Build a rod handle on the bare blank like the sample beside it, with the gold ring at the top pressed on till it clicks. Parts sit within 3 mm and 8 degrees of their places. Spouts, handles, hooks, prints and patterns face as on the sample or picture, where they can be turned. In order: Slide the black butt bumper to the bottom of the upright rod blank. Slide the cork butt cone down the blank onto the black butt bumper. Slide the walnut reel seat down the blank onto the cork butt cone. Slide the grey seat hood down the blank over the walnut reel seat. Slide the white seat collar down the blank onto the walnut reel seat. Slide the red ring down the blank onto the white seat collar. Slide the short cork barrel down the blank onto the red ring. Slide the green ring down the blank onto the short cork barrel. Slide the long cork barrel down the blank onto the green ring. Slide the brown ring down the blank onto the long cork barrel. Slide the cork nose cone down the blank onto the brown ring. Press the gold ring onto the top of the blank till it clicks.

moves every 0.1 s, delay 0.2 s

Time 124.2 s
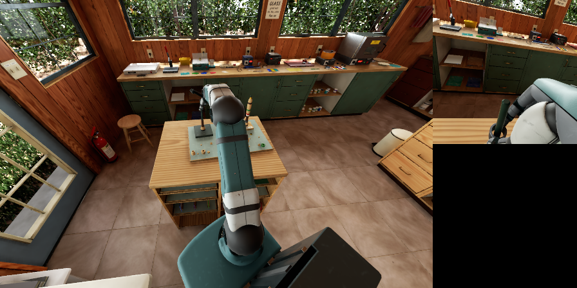C545 R474627459455588518537500593011t515528625i515563625m507545565e506556339

R501532500
R501523500
R500514500
R500510500
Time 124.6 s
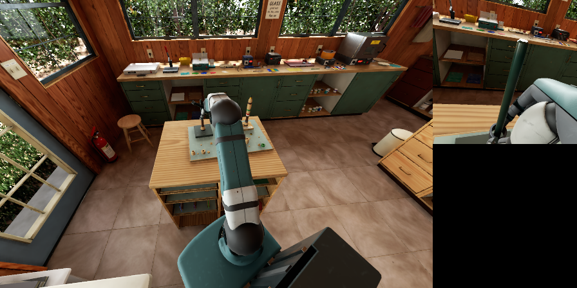C545 R474643460455588518537500593011t515528625i515563625m507545565e505561343

hold
hold
hold
hold
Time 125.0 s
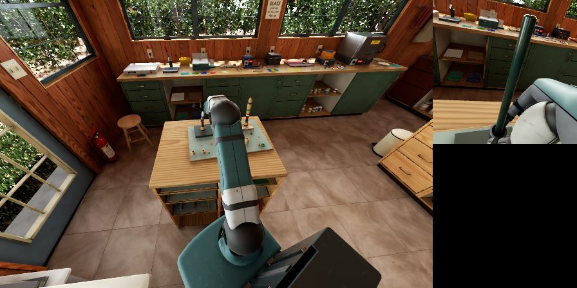C545 R474646460455588518537500593011t515528625i515563625m507545565e505563345

R500505500
R500510500
R500518500
R500524500
R500525500
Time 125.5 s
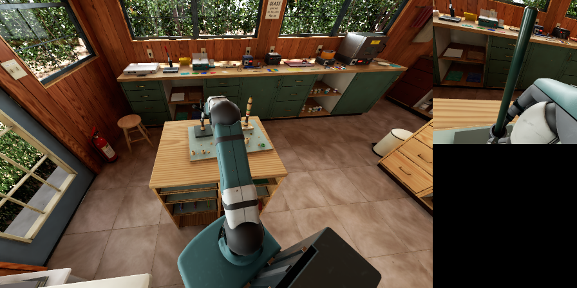C545 R474648460455588518537500593011t515528625i515563625m507545565e505564345

R500521500
R500515499
R500509500
R500504500
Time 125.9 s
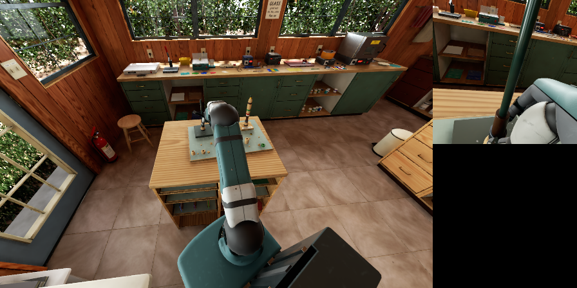C545 R474658460455588518537500593011t515528625i515563625m507545565e504568348

Rt501507498
R500502500t500508498i501492498m500500499
Rt500510498i501491498m500500498
Ri502490497
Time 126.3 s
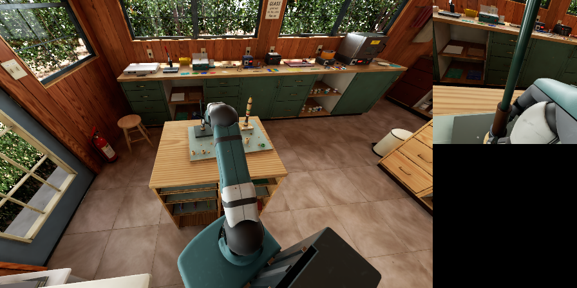C545 R474660460455588518537500593010t516529624i515563625m507545565e504569349

Rt500505499i501498500
Rt499491502i499512502m500500502
Rt499475502i499528502m500497504
Rt499466500i499533500m500499505
Rt500469496i501529496m500500506
Rt500481496i501517496m500500506
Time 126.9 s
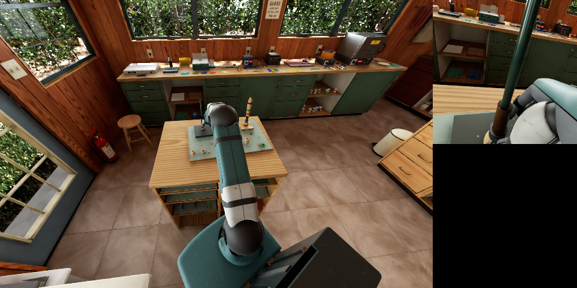C545 R474661459455588518537500593025t516519627i515576628m507544566e504569349

Rm500500505
hold
R501500500t500507501i500493501
R505499498t500511501i500483498
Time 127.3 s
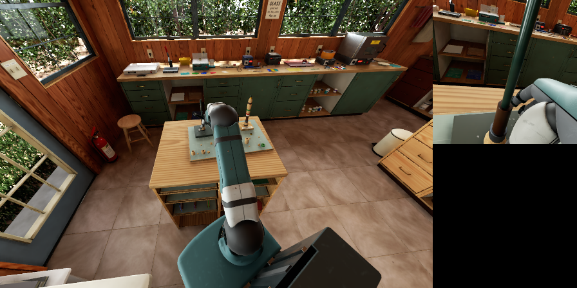C545 R474661460455588518537500593070t515489623i515605624m507543573e504569349

R512498494500501500500t500513500i500484496
R522497486499502499500t500511496i500485487
R531497478499503498500t500511490i501487485
R536497472499502497500t500513484i501489489
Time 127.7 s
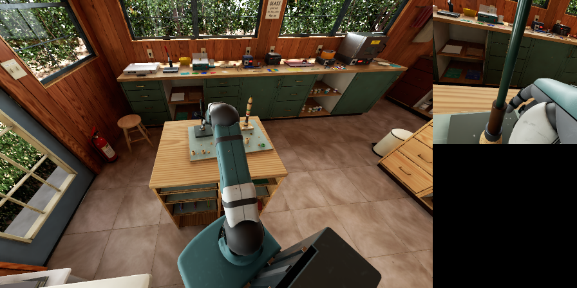C545 R477660458456588518538500593052t516499624i515589622m507543574e505568348

R536499467498501496500t500510486i500497495
R535500463497500495500t500507492i500498499
R534501462497500494500t500503497
R532502461497499494500t500503499i500499500
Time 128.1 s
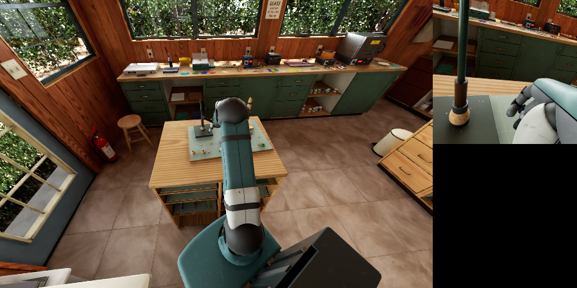C545 R491659447460590518541499591029t516515610i516575608m507543574e511558341

R531503460497499494500t500503499i500498499
R530504459497500495500t500502500i500499500
R529505459497500495500i500497499
R526508462497501496500i500501500
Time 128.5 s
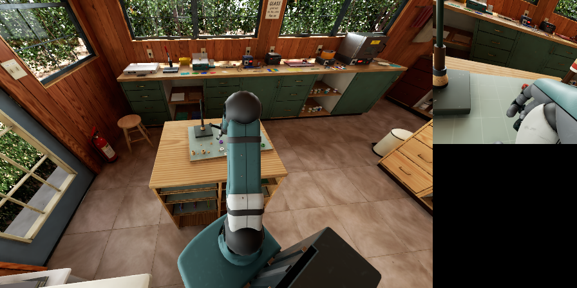C545 R506660429468593515540499592024t516519606i516574608m507543574e516550332

R521510466i500501500
R512510477499501499500
R503509489
R500507497
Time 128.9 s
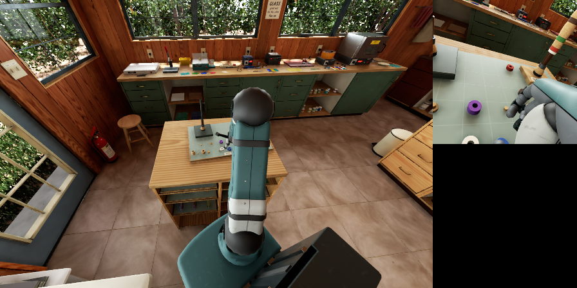C545 R516664413473595513541500591023t516520607i517574607m507543574e520544325

hold
hold
hold
R496502502500499500500
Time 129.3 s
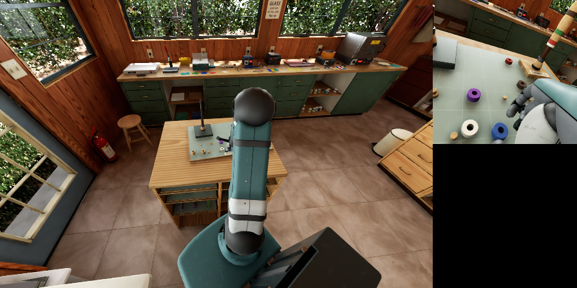C545 R517666410473596512542500591023t516520607i517574607m507543574e520545325

R491506504500498500500
R483510506500496500500
R477513508500495500500
R480516508500496500500
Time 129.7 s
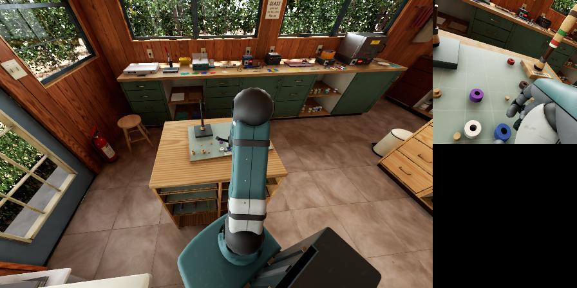C545 R516667411473596512540500592023t516520607i517574607m507543574e519546327

R487519505500497500500
R494515502
R497510500
R499505500
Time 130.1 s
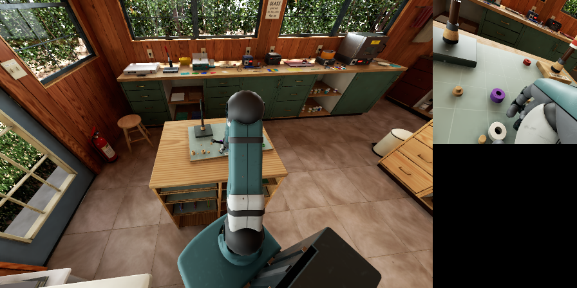C545 R508674413473596510535500594023t516520607i517574607m507543574e517550333

R500502500
hold
Rt501505500i500495501
hold
Rt501505500i501495500
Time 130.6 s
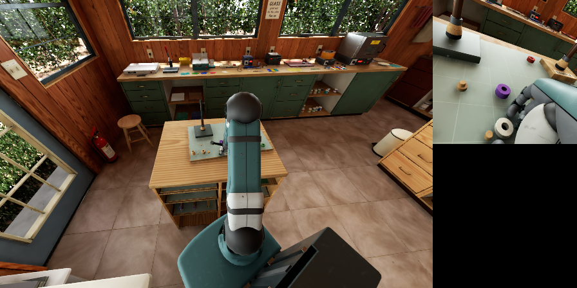C545 R507677414472596510534500594023t516520607i517574607m507543574e516552335

Ri501494500
hold
Rt500502500i501495500
Rt500503500i500495500
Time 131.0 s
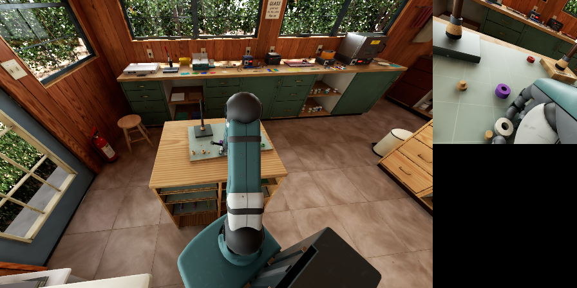C545 R507677414473596510534500594016t517525607i517568608m507543574e516552335

Rt500504500i500495500
Rt500500499i500499499
Rt500502499i501497498m500500499
Rt500505498i501495497m500500497
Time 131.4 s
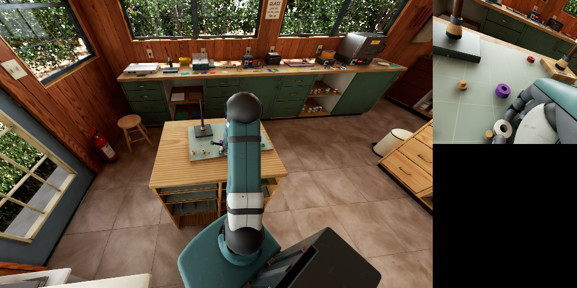C545 R507677414472596510534500594012t517526607i518562609m507543574e516552335

Rt500507498i501494497
Rt500505498m500500497
Rt500501499i501496498m500500497
Rt499500499m500500497
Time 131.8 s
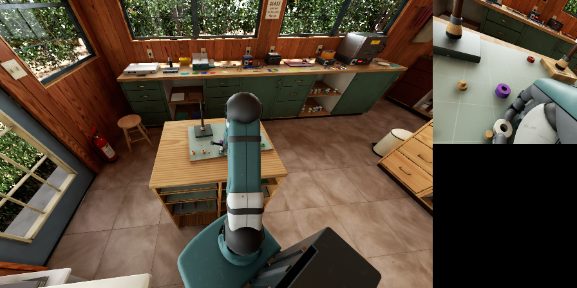C545 R507677414472596510534500594010t518528607i518563608m507543571e516552335

Rm500500497
Rm500500497
R500499500m500501498
R500494500
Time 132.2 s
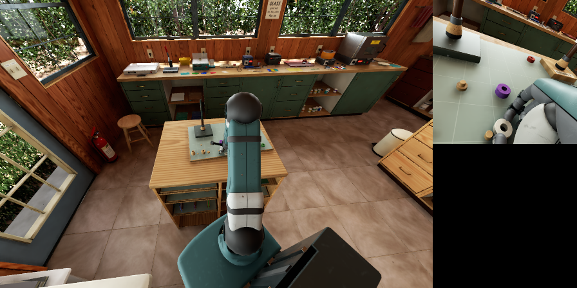C545 R507677414472596510534500594011t518527606i518563608m507543568e516552335

R499487501
R496479506500499500500
R492473513500498500500
R488467521500498500500
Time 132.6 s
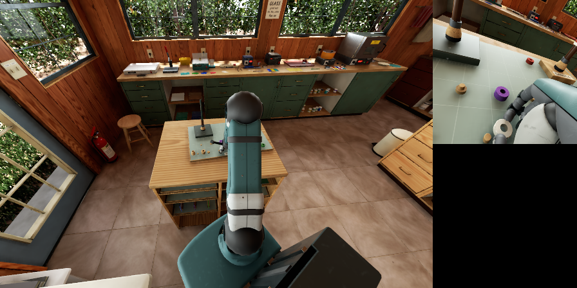C545 R507674414472596510534500594011t517527606i518563608m507544566e516551333

R485462525500497500500
R484460527500497500500
R484460528500497500500
R484460529500497500500
